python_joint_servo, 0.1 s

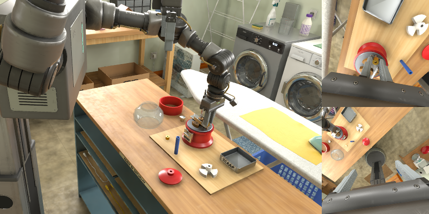R joints 161 9 -124 114 -40 56 -161, 380 -77 579, 0 0 -100, 0 -100 0, 110. L joints 85 12 -117 53 -67 12 84, 630 230 133, -4 4 -100, -76 -65 0, 22. Torso joints 869. Base. Camera 283 -896 828, 11 87 -49, 99 -7 8
right.servo_j([2.802, 0.157, -2.159, 1.981, -0.697, 0.978, -2.804])
right.gripper.move(0.110)
left.servo_j([1.487, 0.217, -2.044, 0.923, -1.177, 0.215, 1.474])
left.gripper.move(0.022)
torso.move(0.869)
base.move(0.000, 0.000, 0.000)

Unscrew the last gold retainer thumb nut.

left.servo_j([1.526, 0.218, -2.142, 1.001, -1.095, 0.238, 1.083])
left.gripper.move(0.032)
